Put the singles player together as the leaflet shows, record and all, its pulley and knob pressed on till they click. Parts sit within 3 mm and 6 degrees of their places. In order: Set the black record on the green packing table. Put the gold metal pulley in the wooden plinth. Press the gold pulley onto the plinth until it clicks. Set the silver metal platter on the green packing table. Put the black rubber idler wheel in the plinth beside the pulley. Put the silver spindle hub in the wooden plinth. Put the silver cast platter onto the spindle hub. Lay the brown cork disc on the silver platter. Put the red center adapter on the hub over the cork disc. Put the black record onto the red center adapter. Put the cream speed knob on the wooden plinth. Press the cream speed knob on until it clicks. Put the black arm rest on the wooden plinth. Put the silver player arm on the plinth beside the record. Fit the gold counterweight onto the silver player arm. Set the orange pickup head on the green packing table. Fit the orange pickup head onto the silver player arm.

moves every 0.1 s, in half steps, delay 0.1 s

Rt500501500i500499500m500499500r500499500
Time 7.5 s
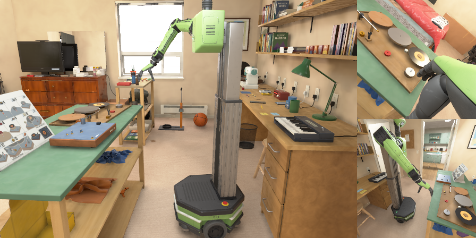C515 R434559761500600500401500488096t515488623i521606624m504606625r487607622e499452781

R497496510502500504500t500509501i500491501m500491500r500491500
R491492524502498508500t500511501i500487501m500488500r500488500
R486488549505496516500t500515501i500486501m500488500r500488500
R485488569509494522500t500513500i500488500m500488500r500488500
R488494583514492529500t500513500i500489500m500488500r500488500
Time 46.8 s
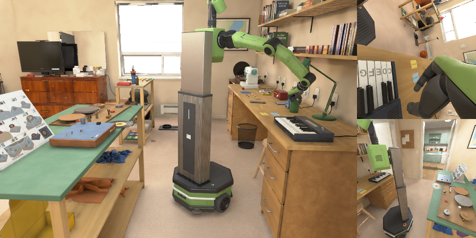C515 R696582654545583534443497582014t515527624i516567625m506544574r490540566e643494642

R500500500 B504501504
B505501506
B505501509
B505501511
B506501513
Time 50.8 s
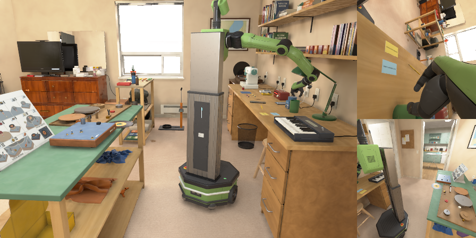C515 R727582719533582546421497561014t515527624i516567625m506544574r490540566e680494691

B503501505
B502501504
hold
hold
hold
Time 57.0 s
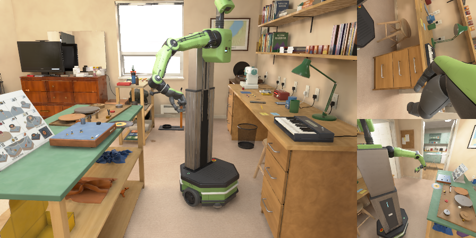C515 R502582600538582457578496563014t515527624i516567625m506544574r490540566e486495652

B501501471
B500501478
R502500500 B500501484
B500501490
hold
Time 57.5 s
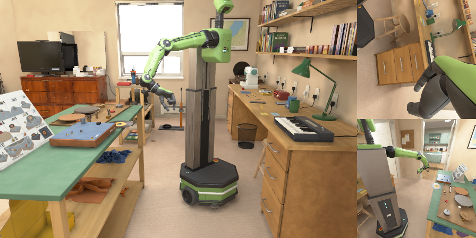C515 R488582607534582454584496555014t515527624i516567625m506544574r490540566e477495660

B497501500
B489501501
B480501502
B471501507
B464500512
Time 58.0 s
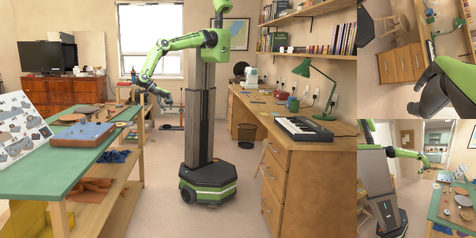C515 R482582612532582453585496553014t515527624i516567625m506544574r490540566e472495666

B456499515
B450499514
B444499512
B438498511
B433498510
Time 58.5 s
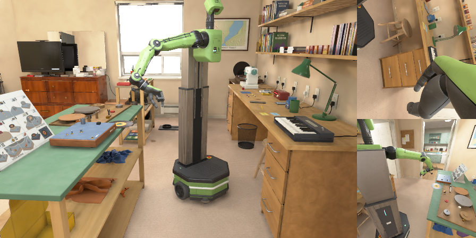C515 R468582630533582453585496553014t515527624i516567625m506544574r490540566e458495684

B430498508
B428497506
B426497506
B426497502
B426498500
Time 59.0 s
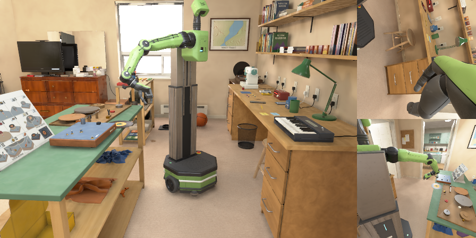C515 R448582657534582454584496555014t515527624i516567625m506544574r490540566e437495710

B427498499
B430498498
B434498498
B439498497
B443499497
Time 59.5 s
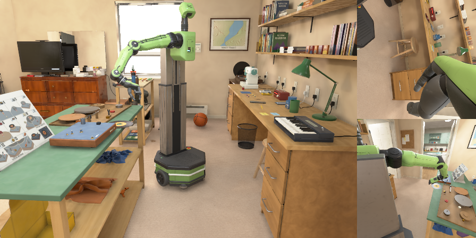C515 R424582685534582454583496555014t515527624i516567625m506544574r490540566e413495738

B449499496
B456499497
B464499498
B471499497
B480499497
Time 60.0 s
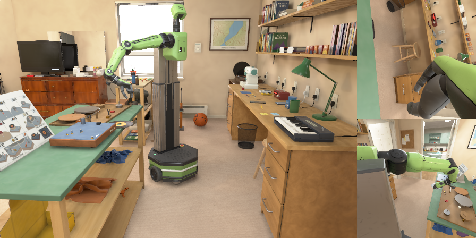C515 R408582704534582454583496555014t515527624i516567625m506544574r490540566e397495757

B488499497
B496499496
B500499488
B501499474
B500499458
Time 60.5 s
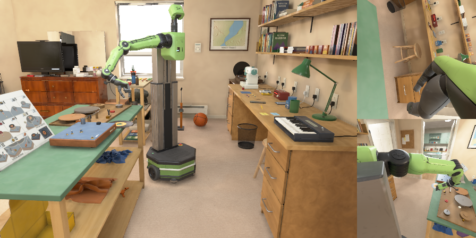C515 R402582710533582453584496553014t515527624i516567625m506544574r490540566e391495764

R496500504 B500499445
B500499435
R496500502 B500499429
B500499427
B500499431
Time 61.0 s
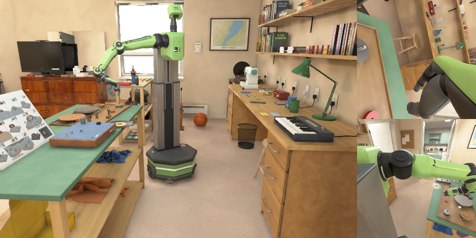C515 R375582729523582447594496535014t515527624i516567625m506544574r490540566e376495784

B499499439
B499499451
B499499464
R504500498 B499499481
R504500496
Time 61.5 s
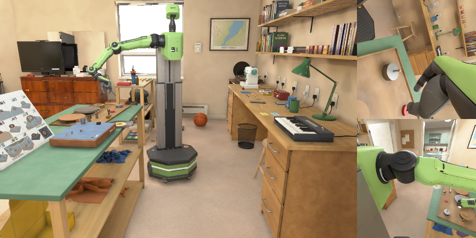C515 R352582754512582444599496516014t515527624i516567625m506544574r490540566e365495807

R504498496
hold
hold
hold
R494510508504508500500 B500500500
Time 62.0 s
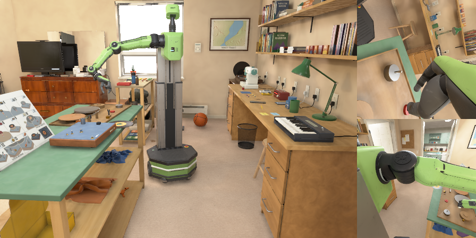C515 R352582755512582444599496515014t515527624i516567625m506544574r490540566e364495808

R489522515506518502500
R481536525510528501500
R480544531514534501500
R478548535514536501500
R480546535514536501500
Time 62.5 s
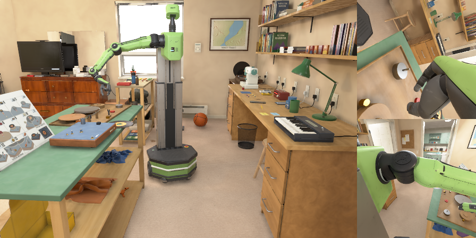C515 R348589760501586449600496497014t515527624i516567625m506544574r490540566e364498812

R484540533512532501500
R487532527510526501500
R491522518508518502500
R493514512504512500500
R496506506502506500500
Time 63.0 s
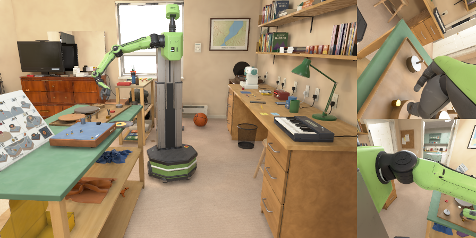C515 R344598767489590459596499471014t515527624i516567625m506544574r490540566e365502819

hold
hold
hold
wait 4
R500502502494496502500
R500502504486492505500
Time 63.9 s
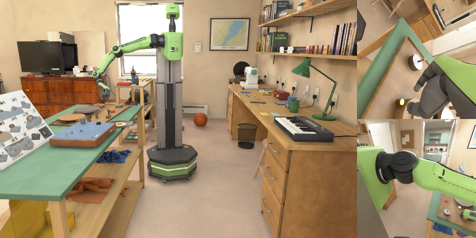C515 R343599768488591460595499469014t515527624i516567625m506544574r490540566e365502819

R500506506482490505500
R500510508480492505500
R500520502482500505500
R500528496488512505500
R500532492494520504500
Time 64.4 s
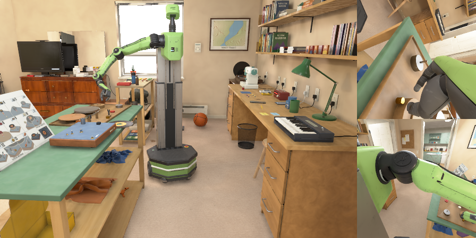C515 R343601769486584447597499474014t515527624i516567625m506544574r490540566e366508824

R500532492498522502500
R500528492500520500500
R498528492500518500500
R498522492500516500500
R500514496500512500500
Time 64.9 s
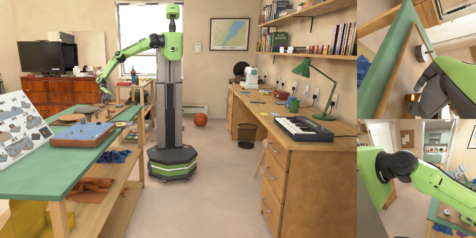C515 R342609767476582448590500457014t515527624i516567625m506544574r490540566e369514827

R500506498
hold
R500500500
Rt500503500i500497500
Rt500504500i500496500
Ri500496500
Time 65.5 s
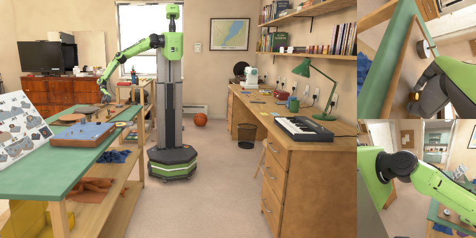C515 R342611766473582449588500453013t515527624i516566625m506544574r490540566e370516827

Rt500503500i500496500
Rt500503500i500496500
Ri500496500
Rt499503500i500495500
Ri500495500
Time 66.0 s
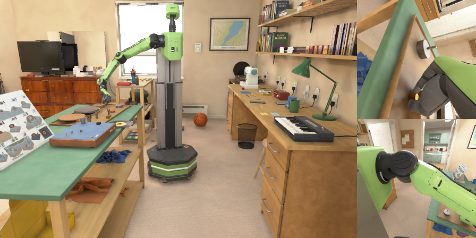C515 R342611766473582449588500453005t516532624i516560625m506544574r490540566e370516827

Rt500499500i500499499
Rt501504499i501495498m500500499r500500499
Rt501507498i501494497m500500497r500500497
hold
Rm500500497r500500497
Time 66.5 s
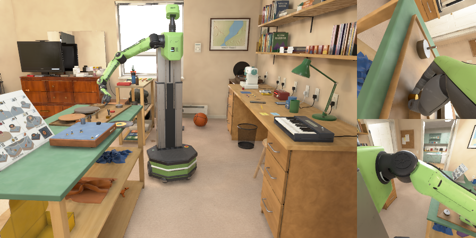C515 R342611766473582449588500453003t515532624i516558625m506544573r490540565e370516827

Ri501495499m500500497r500500497
Rm500500497
R500498500m500500497r500500497
R500490500500494500500
R500480500500488500500m500500497r500501498
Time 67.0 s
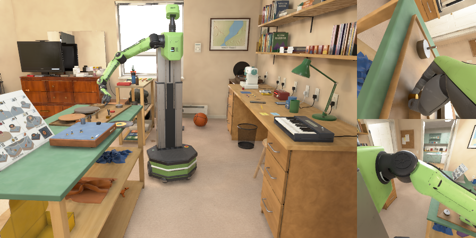C515 R342611766473582449588500453003t515533624i516558625m506544568r490541560e370516827

R498470500500482500500
R498462500500478500500
R498454502500474500500m500500498r500501499
R496446502500470500500
R494438500500466498500
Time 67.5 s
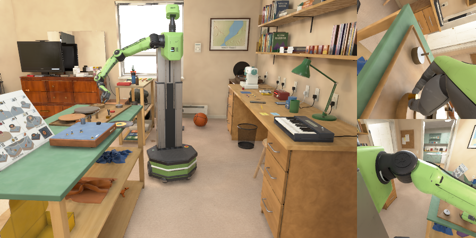C515 R342603766482582445595500468003t515533624i516558625m507544565r490542558e367510824

R492434500500466498500
R494436498500468498500
R498444492500472498500
R503450480502478498500
R506458466502486498500
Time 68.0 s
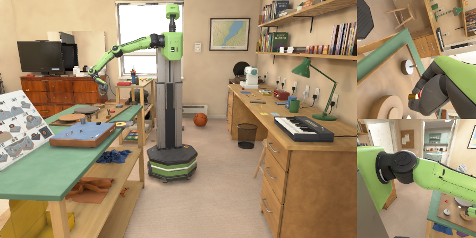C515 R341587766499582443600499496003t515533624i516558625m507544564r490542557e364501817

R511470443500496500500
R514480425500504500500t502506498
R518486419500512502500
R516490423498516500500
R515492435498516500500
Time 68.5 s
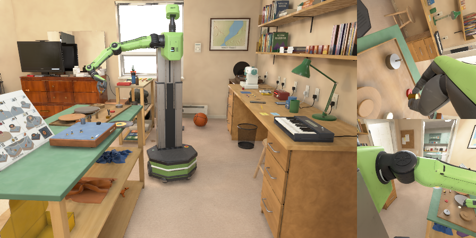C515 R344580750500583444600498498003t516533624i516558625m507544564r490542557e364496808

R511492447498512500500
R508494462498508502500
R505496476498506500500
R503498488
hold
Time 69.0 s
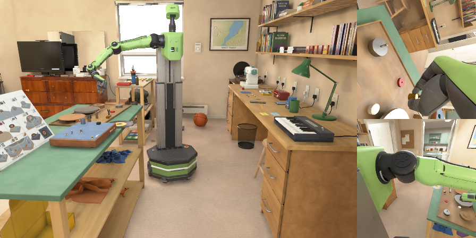C515 R346578738494582443599499489003t516533624i516558625m507544564r490542557e365495805

hold
hold
hold
B497500502
B487500508
B473500516
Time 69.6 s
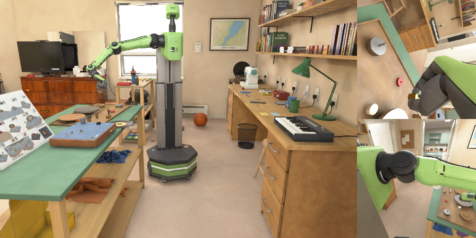C515 R347579737495582443599498489003t516533624i516558625m507544564r490542557e365495805

B460499524
R500496508 B449499530
B441498535
R500500500 B437498538
R500500498 B437498540
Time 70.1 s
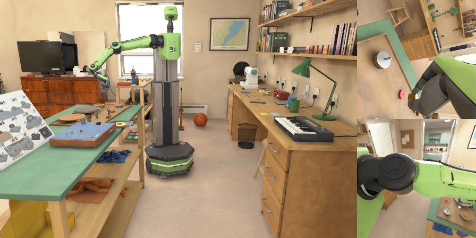C515 R352578747501582442600498499003t516533624i516558625m507544564r490542557e363495815

B439498538
B446498534
B456499528
B469499519
R500502496 B482500511
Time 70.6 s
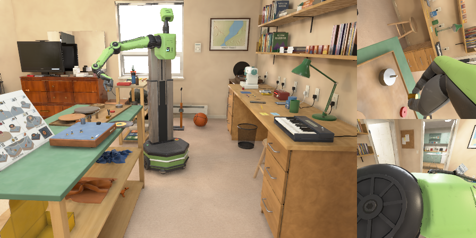C515 R356578758508581442599498511003t516533624i516558625m507544564r490542557e359495827

B495500503
B504500499
B510500498
B514500498
B518500496
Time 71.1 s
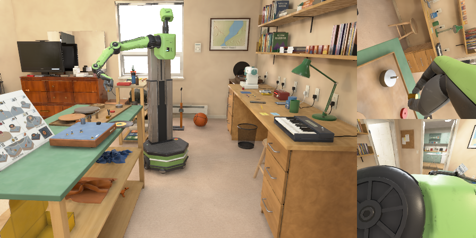C515 R356578758508582443599498512003t516533624i516558625m507544564r490542557e359495828

R500500500 B522500494
Rt500505499 B527500493
B531500492
B535500490
B539499488
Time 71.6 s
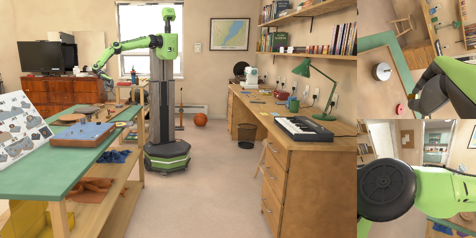C515 R359578749507582442600498509003t516533624i516558625m507544564r490542557e363495820

B543499486
B547499486
B551499486
B554499484
B558499483
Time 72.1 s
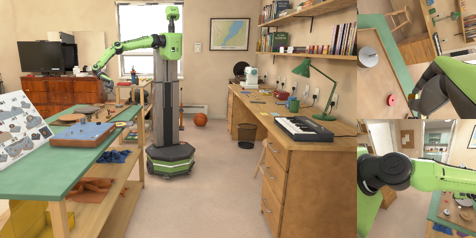C515 R362578734503582442600498504003t516533624i516558625m507544564r490542557e369495805

B561499482
B564499480
B566499479
R500500500 B568499479
B570498478
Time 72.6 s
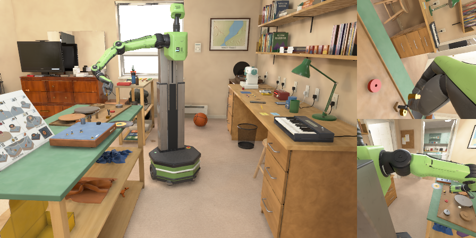C515 R366578712499582442600498497003t516533624i516558625m507544564r490542557e378495783

B572498477
B575498477
B576498478
B577498477
B578498477
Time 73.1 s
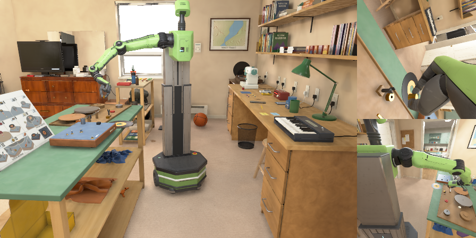C515 R367578687494582442599498488003t516533624i516558625m507544564r490542557e385495757

B579498476
B579498476
B579498476
B579498476
B579498476
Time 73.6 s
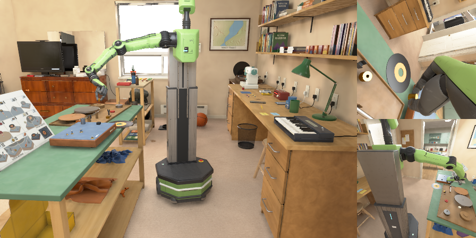C515 R367578659489582443598498479003t516533624i516558625m507544564r490542557e391495728

B578498477
B577498476
Rt500507498 B576498477
B574498478
B573498478
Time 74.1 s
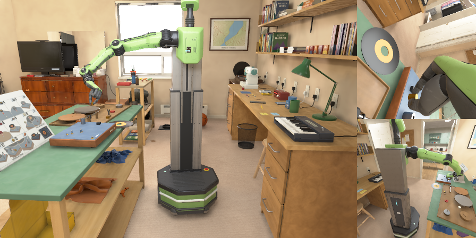C515 R364578633484582444596498471003t516533624i516558625m507544564r490542557e394495699

B570499479
B569499480
B566499480
R500500500 B563499480
B560499482
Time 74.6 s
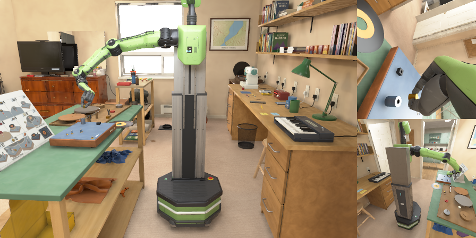C515 R360578609480582446593498464003t515533624i516558625m507544564r490542557e395495672

R500500500 B557499482
B554499483
B550499485
B546499486
R500498502500500500500 B543499487
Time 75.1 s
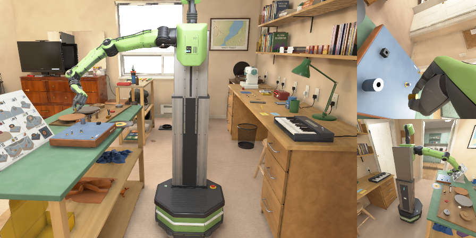C515 R355578590477582447591498458003t515533624i516558625m507544564r490542557e394495651

B539499489
B535499490
B530500492
B526500494
Rt502506499 B522500495
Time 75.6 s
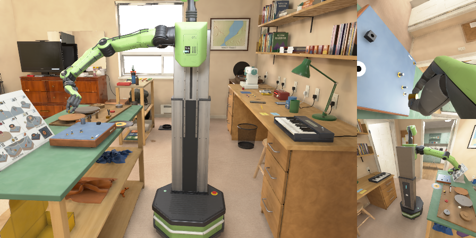C515 R351578579475582448589498454003t515533624i516558625m507544564r490542557e392495637

B518500494
B513500495
B508500496
B503500498
B500500508
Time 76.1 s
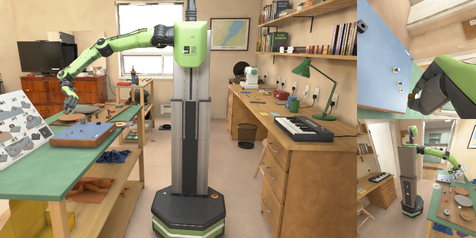C515 R350578573474582449588498453003t517533624i516558625m507544564r490542557e392495630

B500500525
R502500498 B500500541
R502500492 B500500547
B500500540
B500500523
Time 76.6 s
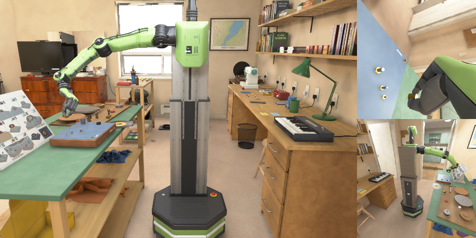C515 R358578554480582446593499464003t517533624i516558625m507544564r490542557e392495617

R500500506
R498500508
R498500504
hold
hold
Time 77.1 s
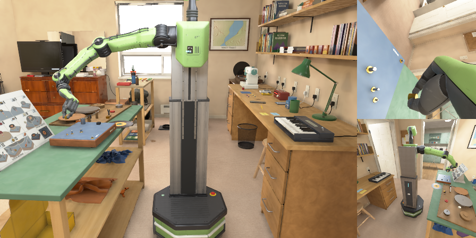C515 R359578551481582445594498466003t517533624i516558625m507544564r490542557e393495612

hold
Rt500506498
hold
hold
R500510500500506500500
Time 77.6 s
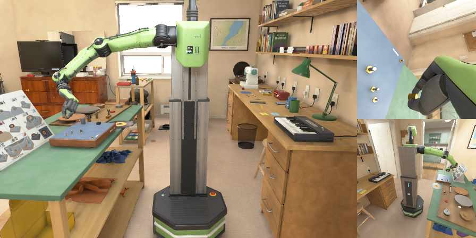C515 R359578551481582445594498466003t516533624i516558625m507544564r490542557e393495612

R498522502500512502500
R496536504498520502500
R494542504498526502500
R496546504498528502500
R496546504498528502500
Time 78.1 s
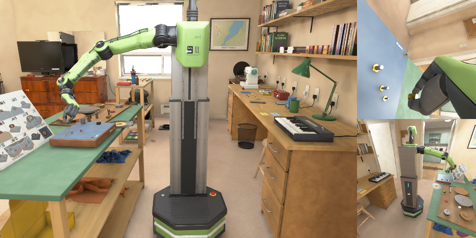C515 R358586552472581448587499451003t516533624i516558625m507544564r490542557e394499616

R498540502498524502500
R500532502500518502500
R500522502500512502500
R500514502500508500500
R500508502500506500500
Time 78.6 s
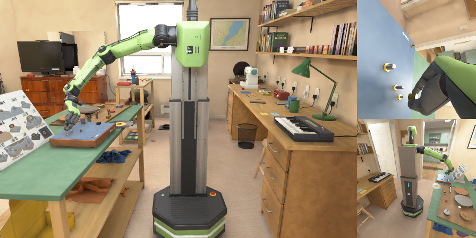C515 R357595553462580453578500437003t516533624i516558625m507544564r490542557e396505621

hold
hold
hold
R502502498500502500500
R500506498500506500500
R502508498500508500500
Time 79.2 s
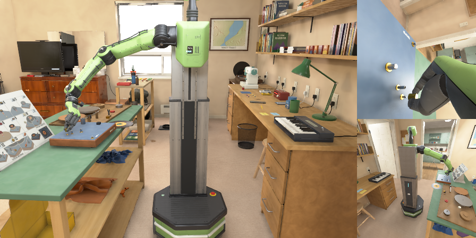C515 R357596553461580455576500435003t516533624i516558625m507544564r490542557e396506621

R502508500502508500500
R502508500502506500500
R500508500500506500500
R502508500500506500500
R502506500500504500500
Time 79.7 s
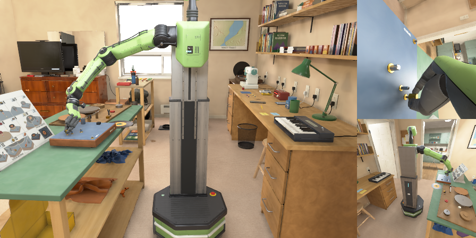C515 R357598553459581458572500430003t516533624i516558625m507544564r490542557e397508622

R500502500500502500500
hold
hold
hold
R502502500500502500500
Rt500505499i500496499
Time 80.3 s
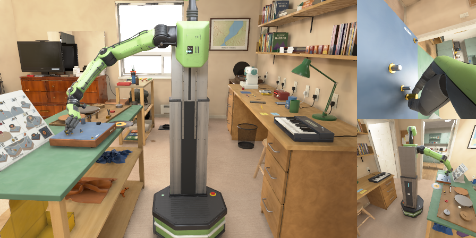C515 R357599553458581458571500429003t516533624i516558625m507544564r490542557e397508622

Rt500502500i500499500
R500500498t500499500i500501500
Rt500498500i500502500
Rt500497500i500503500
Rt500496500i499504500
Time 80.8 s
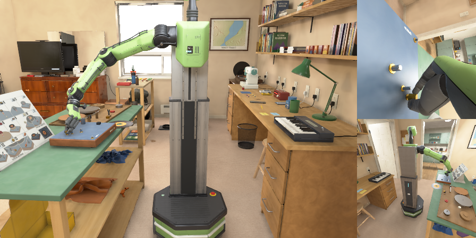C515 R357599553458581459570500429005t516532624i516559626m507544564r490542557e397508622

hold
Rt500499500i499504500m500499503r500499503
Rm500499505r500499505
Rt499500500m500500504r500498506
Ri500501500m500500502r500499505
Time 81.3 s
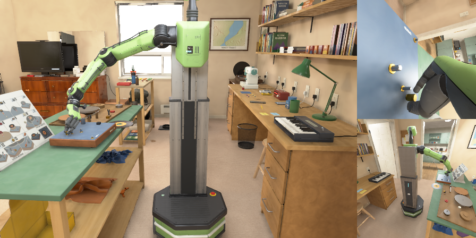C515 R357599553458581459570500429010t516528624i515564626m507543567r490541560e397508622

R498492502500496500500m500500502r500499504
R496484502500490500500t500499500
R494478504500488500500m500500502
R490480508500488500500m500500502
R487486513500494500500m500500502
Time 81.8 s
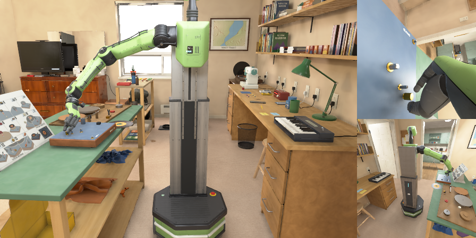C515 R357597553460581457574500432012t515528624i515566626m507543570r490540566e396507621

R483494517500500500500m500500502
R487502513500504500500m499500502
R492508508500506500500m499500502
R498512504500508500500m500501502
R500514502500508500500
